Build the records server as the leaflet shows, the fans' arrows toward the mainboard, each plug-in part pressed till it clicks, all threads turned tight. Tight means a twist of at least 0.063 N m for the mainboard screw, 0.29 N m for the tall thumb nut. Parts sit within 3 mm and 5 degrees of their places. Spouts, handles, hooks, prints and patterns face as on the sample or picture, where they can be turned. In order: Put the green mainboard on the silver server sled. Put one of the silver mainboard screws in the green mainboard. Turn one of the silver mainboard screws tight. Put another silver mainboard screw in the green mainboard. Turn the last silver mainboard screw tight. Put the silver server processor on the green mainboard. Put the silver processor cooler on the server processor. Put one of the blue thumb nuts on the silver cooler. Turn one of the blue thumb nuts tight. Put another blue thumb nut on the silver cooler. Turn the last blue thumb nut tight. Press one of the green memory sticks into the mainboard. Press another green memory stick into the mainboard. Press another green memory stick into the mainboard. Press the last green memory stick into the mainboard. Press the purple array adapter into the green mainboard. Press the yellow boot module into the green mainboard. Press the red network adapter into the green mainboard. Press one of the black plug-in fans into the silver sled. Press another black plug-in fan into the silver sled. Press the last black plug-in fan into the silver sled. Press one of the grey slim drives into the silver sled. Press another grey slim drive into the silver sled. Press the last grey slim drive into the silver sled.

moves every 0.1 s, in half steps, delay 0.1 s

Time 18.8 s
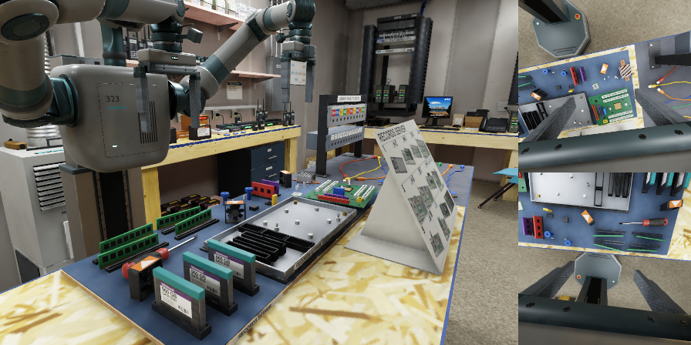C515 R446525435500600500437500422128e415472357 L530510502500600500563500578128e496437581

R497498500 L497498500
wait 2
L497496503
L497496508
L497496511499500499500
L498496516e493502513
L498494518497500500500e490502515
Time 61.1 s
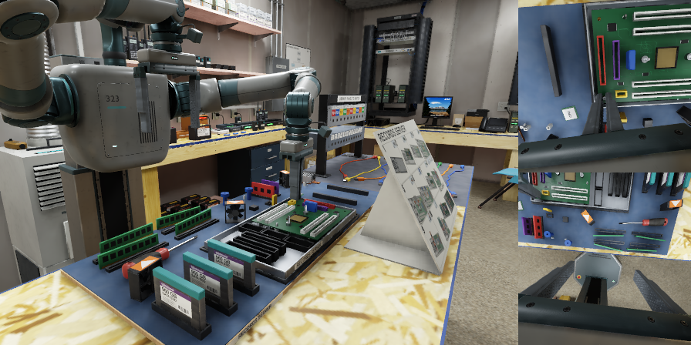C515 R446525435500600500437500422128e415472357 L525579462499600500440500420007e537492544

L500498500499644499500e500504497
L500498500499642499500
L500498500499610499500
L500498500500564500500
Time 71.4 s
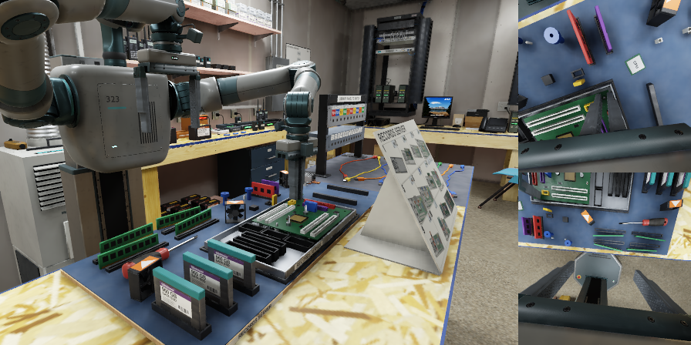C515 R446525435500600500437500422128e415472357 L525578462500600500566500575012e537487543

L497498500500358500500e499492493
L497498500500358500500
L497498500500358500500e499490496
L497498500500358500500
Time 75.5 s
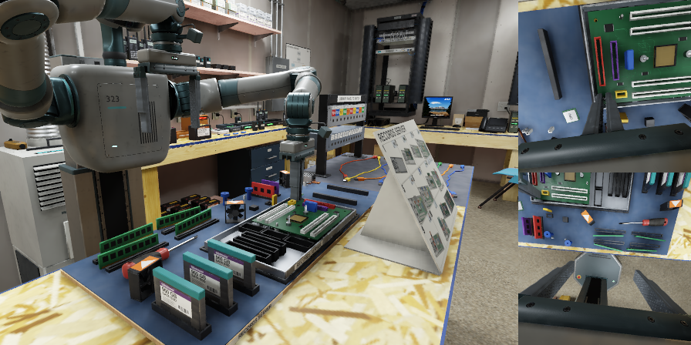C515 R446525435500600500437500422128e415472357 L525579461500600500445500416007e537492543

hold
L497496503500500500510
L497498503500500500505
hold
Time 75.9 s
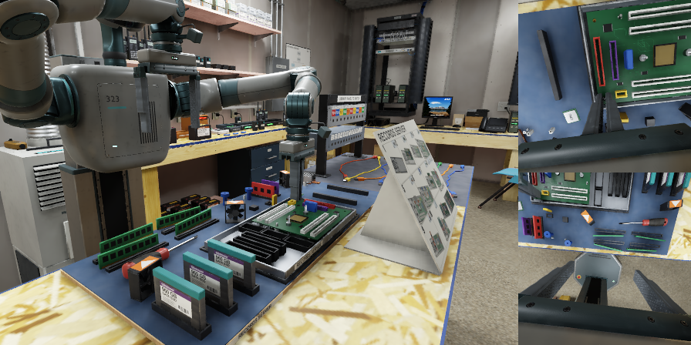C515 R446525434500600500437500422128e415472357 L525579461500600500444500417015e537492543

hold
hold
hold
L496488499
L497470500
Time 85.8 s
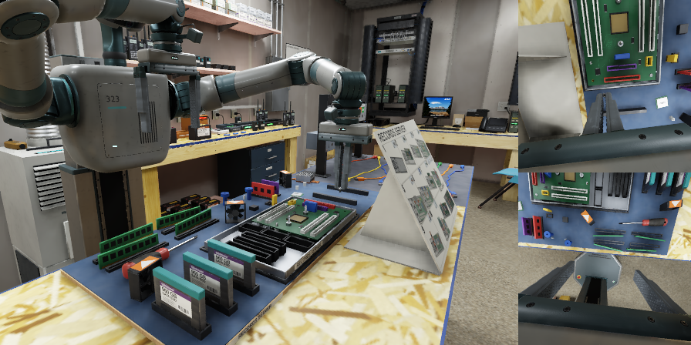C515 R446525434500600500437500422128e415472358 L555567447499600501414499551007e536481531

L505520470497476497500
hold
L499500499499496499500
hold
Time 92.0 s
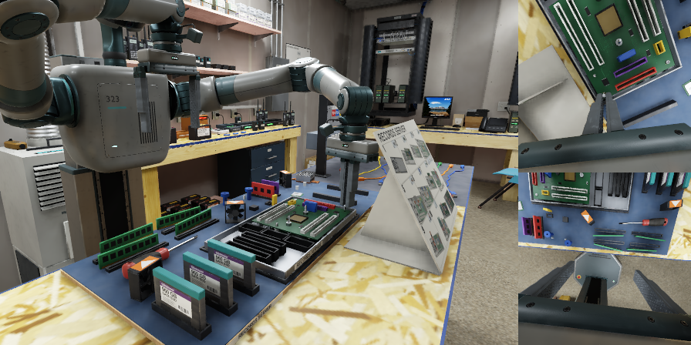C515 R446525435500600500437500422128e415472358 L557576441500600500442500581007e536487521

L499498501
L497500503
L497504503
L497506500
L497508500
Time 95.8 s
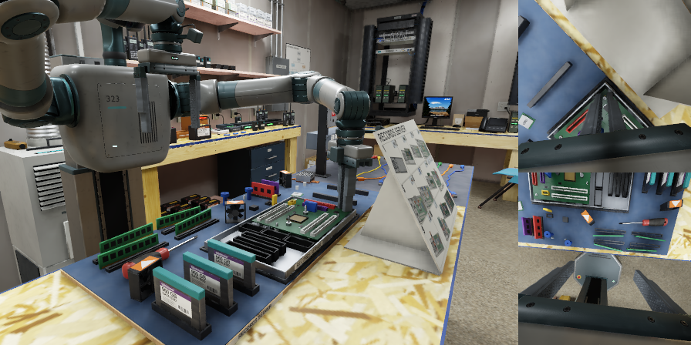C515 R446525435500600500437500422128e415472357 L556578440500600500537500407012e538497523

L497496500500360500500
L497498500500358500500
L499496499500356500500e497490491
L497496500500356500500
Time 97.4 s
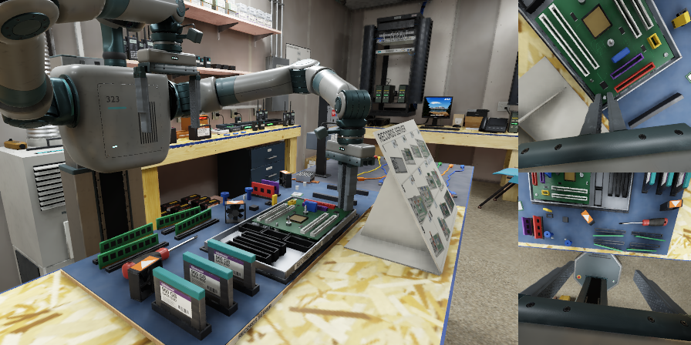C515 R446525435500600500437500422128e415472358 L556578440500600500437500578012e536488520

L499500501500364500500
L499498501499404499500
L497498500499448499500
L497498500
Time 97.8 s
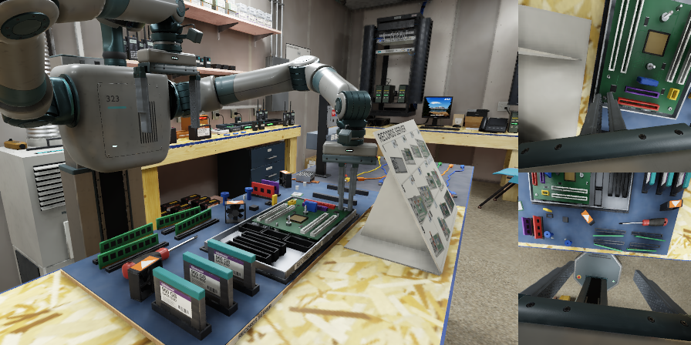C515 R446525435500600500437500422128e415472357 L556578440500600500403500522012e536486520

L497498500500496500500
hold
hold
L497498500500512500488
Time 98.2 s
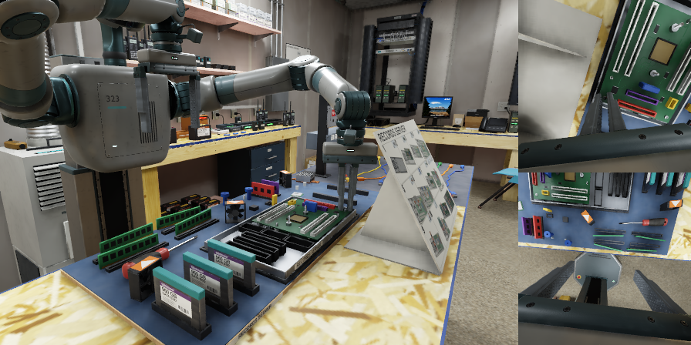C515 R446525435500600500437500422128e415472357 L556578440500600500401500514012e536486520

L497498500500530500500
L499498501500568500500e501510496
L499498501500606500500
L499498501500630500500
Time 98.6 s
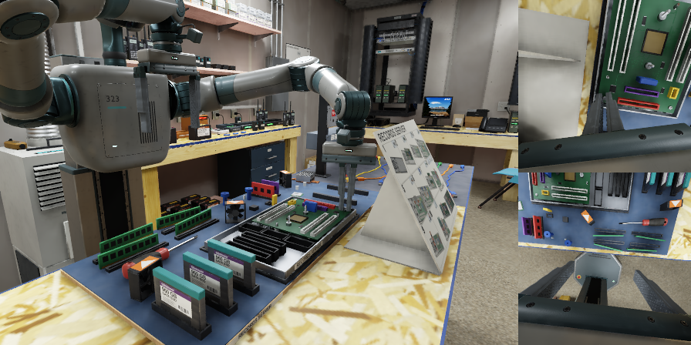C515 R446525435500600500437500422128e415472357 L555578440500600500407500538007e536486520

L499498501500640500500e504520499
L499498501500644500500
L499498501500644500500
L499498501501644499500e503520497
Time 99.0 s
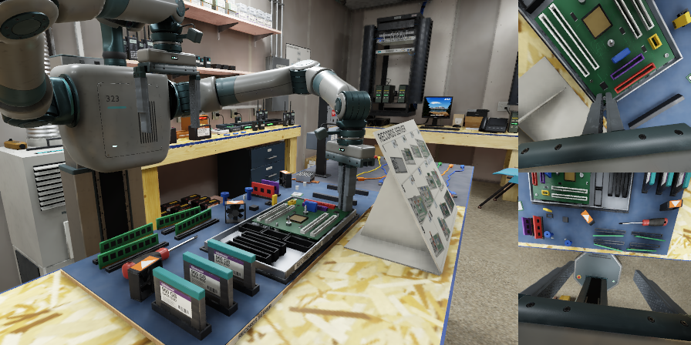C515 R446525434500600500437500422128e415472357 L555578440500600500465500594007e537489521

L499498501500644500500
L499498501500644500500e501514496
L499498501500644500500
L499498501499644499500e501510496
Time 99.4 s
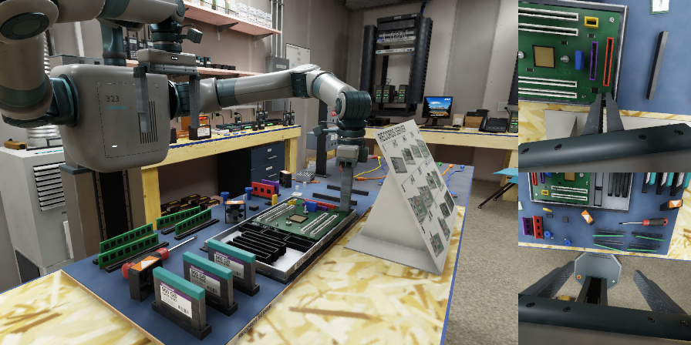C515 R446525435500600500437500422128e415472357 L555578440499600500547500588007e537492522

L499498501499644499500
L499498501499644499500
L499498501501644499500e501516496
L499498501501646499500
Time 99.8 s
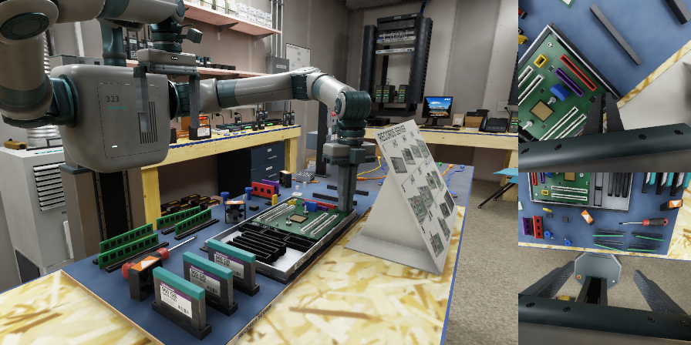C515 R446525434500600500437500422128e415472357 L555578440500600500597501523007e538494522

L499498501501646499500e500510494
L499498501500644500500
L499498501500644500500e500508497
L499498501499644499500
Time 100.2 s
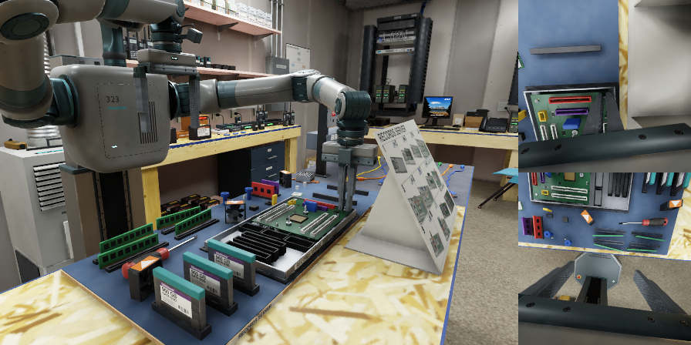C515 R446525434500600500437500422128e415472357 L555578440500600500581500441007e538496522

L499498501499636499500
L499498501499598499500
hold
L499498501501518499500
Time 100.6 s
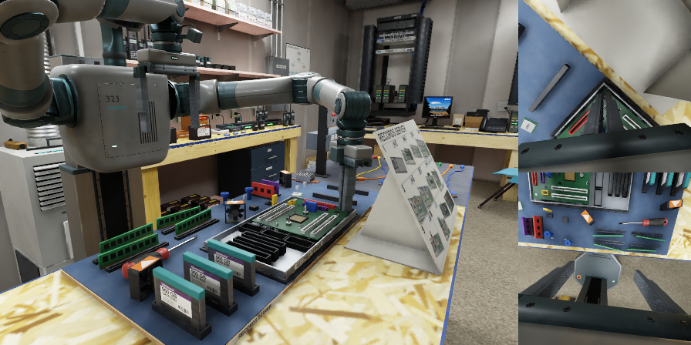C515 R446525434500600500437500422128e415472357 L556578440500600500523500403007e538498523

hold
hold
hold
L499496501500498500510
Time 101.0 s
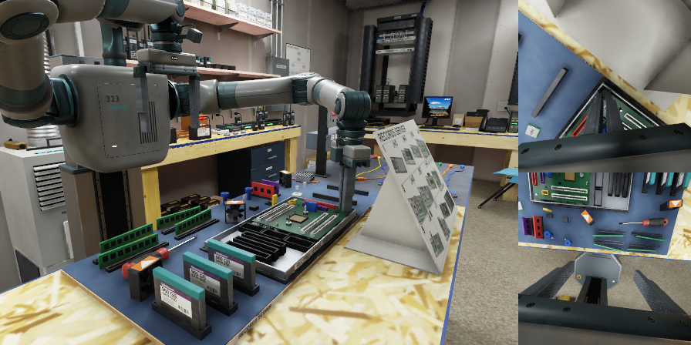C515 R446525434500600500437500422128e415472357 L556578440500600500519500402007e538498523

L499496501500492500504
L497494500500452500500e499492490
L496494499500408500500
L496494499500374500500e497484489
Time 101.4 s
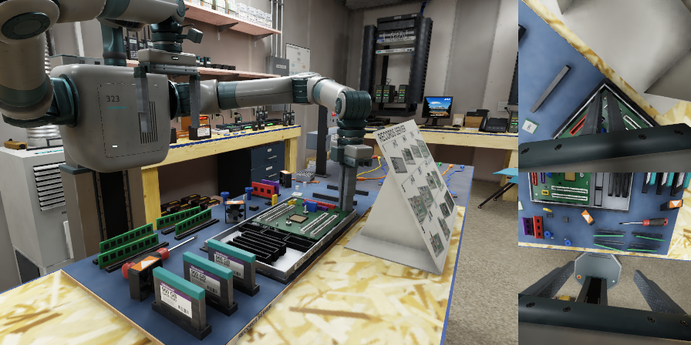C515 R446525435500600500437500422128e416472357 L556578440500600500533500406011e538498523

L496496499500362500500
L497496500501358499500
L497498500500356500500e499494490
L497498500500356500500
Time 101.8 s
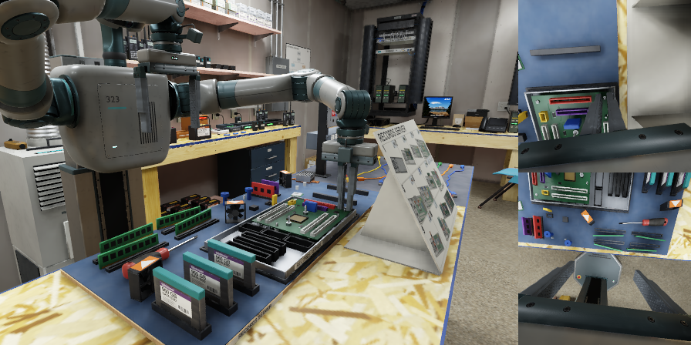C515 R446525435500600500437500422128e415472358 L556578440500600500591500458011e538496523

L497498500500356500500
L497498500500358500500e497488491
L499496501500358500500
L499496501500358500500
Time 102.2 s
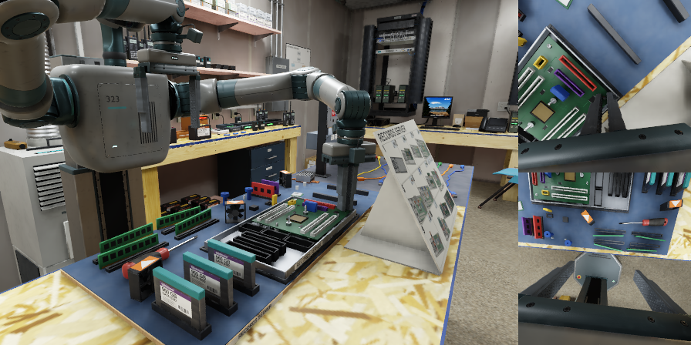C515 R446525435500600500437500422128e415472358 L556578440500600500592500540011e538494522

L497498500500356500500e497490491
L497498500500356500500
L497496500500356500500e496484490
L497498500500358500500
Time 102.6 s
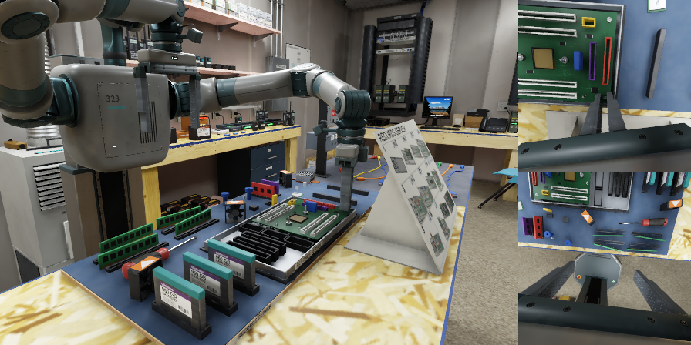C515 R446525435500600500437500422128e415472357 L556578440500600500530500595011e537491521

L497498500500358500500
L497498500500358500500e496488490
L497496500500356500500
L497496500500356500500e494482489
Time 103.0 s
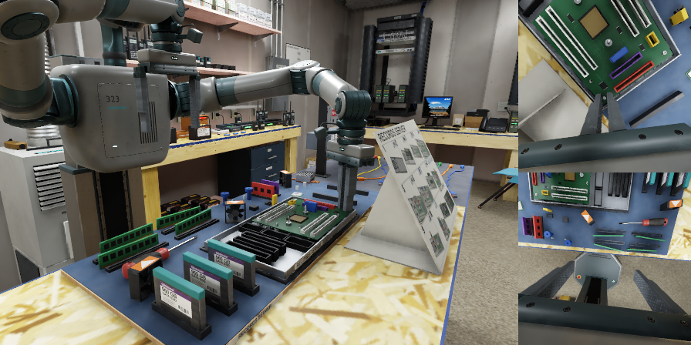C515 R446525435500600500437500422128e415472357 L556578440500600500449500586011e537489521

L497498500500364500500
L499500501499404499500
L499502501499448499500
hold
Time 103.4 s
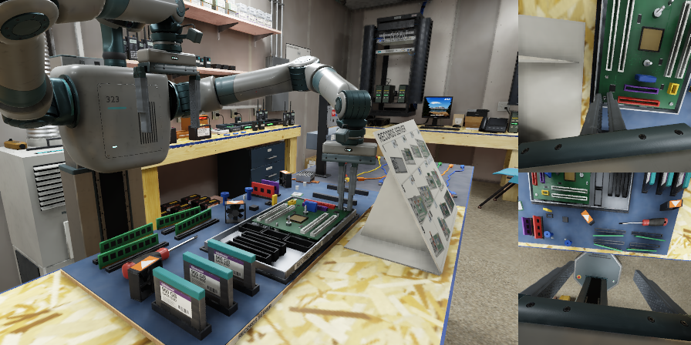C515 R446525435500600500437500422128e415472358 L556578440500600500405500532011e536486520

L497500500500496500500
hold
hold
L497498500500512500489
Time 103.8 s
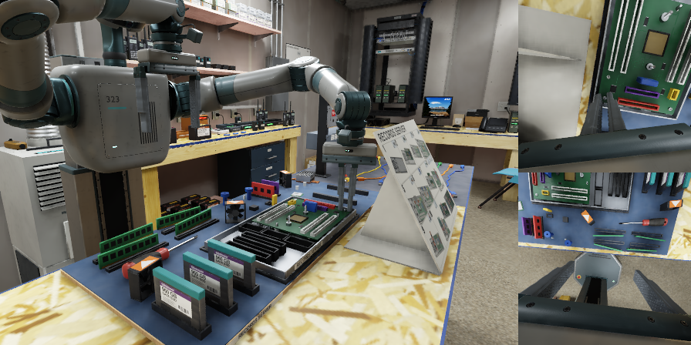C515 R446525435500600500437500422128e415472358 L556579440500600500404500528011e536486520

L497498500500530500500
L499498501500566500500e501508496
L499498501500602500500
L499498501500626500500
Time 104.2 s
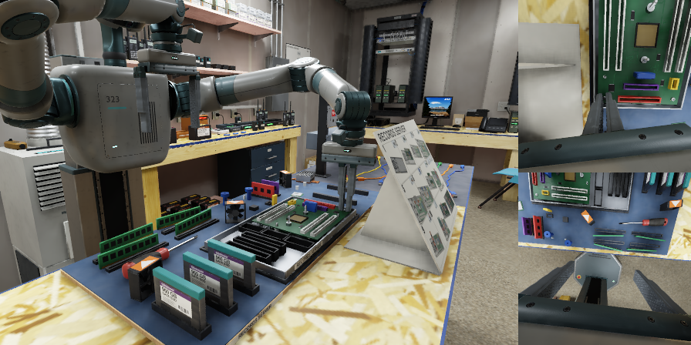C515 R446525435500600500437500422128e415472358 L555579440500600500413500550007e536487520

L499498501500636500500e504522499
L499498501500638500500
L497498500500640500500e501514496
L497498500500640500500
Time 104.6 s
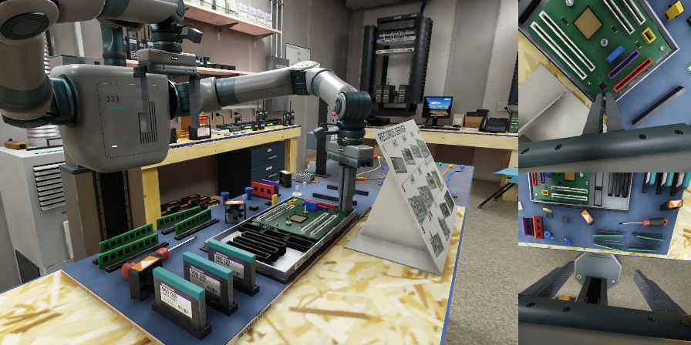C515 R446525435500600500437500422128e415472357 L555579440500600500475500597007e537490521

L497498500500640500500
L497498500499638499500e503516497
L499496501499638499500
L499496501500640500500
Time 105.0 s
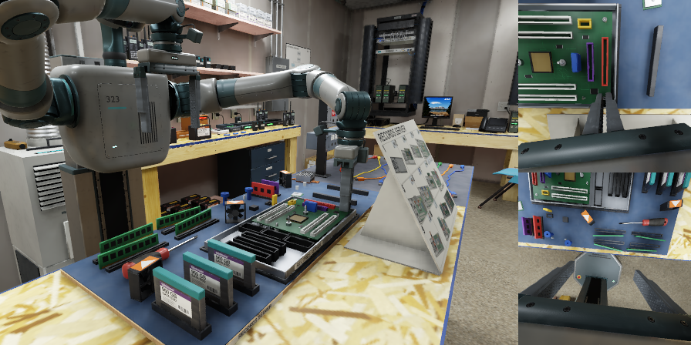C515 R446525435500600500437500422128e415472358 L555579440500600500562500578007e537493522

L499496501501640499500e501514496
L497496500501640499500
L497496500500640500500e500508494
L497496500500640500500
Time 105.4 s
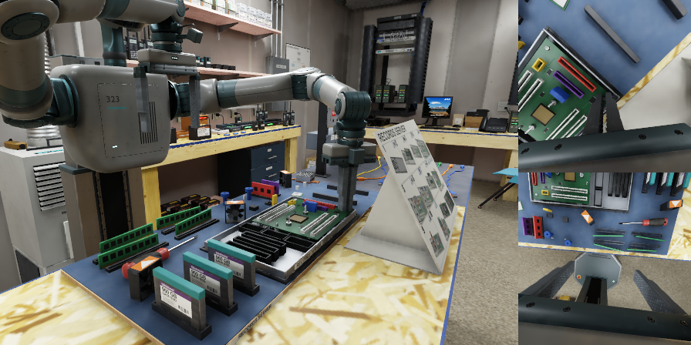C515 R446525435500600500437500422128e415472357 L555579440500600500598500517007e538494522

L497496500500640500500
L497496500500638500500e501514496
L497496500500638500500
L497496500500640500500e500506494
